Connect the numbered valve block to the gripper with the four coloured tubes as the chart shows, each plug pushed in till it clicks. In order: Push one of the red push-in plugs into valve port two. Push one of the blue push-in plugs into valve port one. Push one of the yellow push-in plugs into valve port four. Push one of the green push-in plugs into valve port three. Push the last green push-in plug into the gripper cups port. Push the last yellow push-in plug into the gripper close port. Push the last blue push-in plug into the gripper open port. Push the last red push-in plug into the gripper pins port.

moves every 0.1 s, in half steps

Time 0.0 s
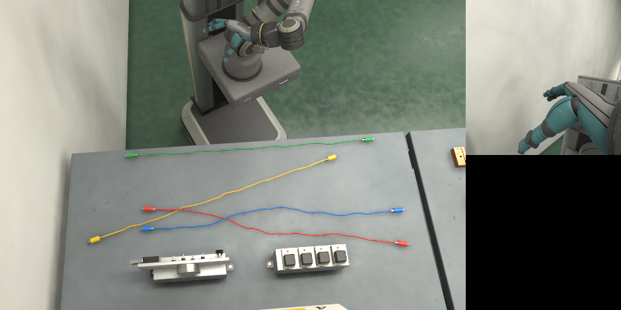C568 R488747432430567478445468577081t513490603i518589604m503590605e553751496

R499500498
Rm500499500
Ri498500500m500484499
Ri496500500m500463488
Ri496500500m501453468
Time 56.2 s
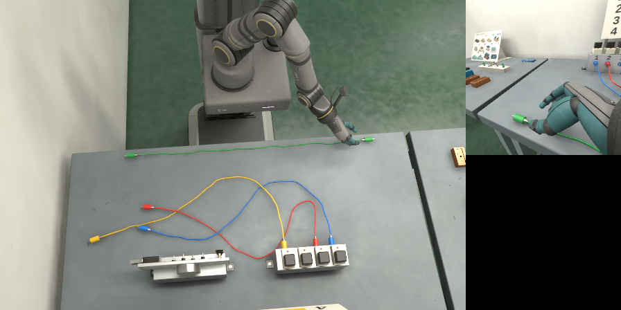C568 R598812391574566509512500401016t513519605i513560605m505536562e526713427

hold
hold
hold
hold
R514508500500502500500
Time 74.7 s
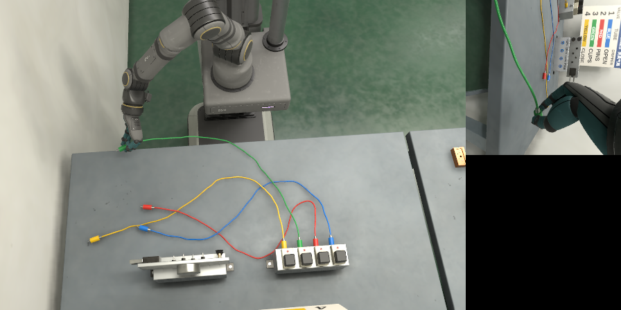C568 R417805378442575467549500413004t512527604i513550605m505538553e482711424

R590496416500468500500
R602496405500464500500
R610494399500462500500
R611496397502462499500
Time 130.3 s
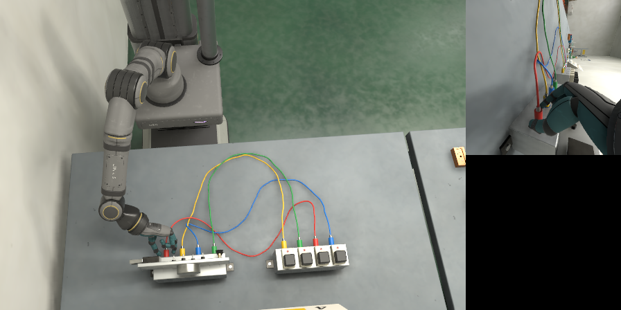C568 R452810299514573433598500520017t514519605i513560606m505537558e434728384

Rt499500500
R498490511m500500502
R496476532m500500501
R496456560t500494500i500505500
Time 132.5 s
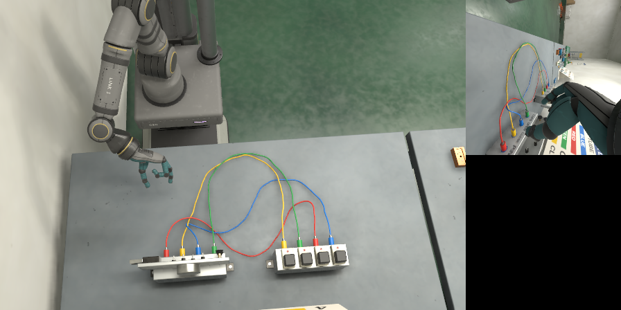C568 R448780342514573433598500520033t513508605i513571605m505536562e440704429

done
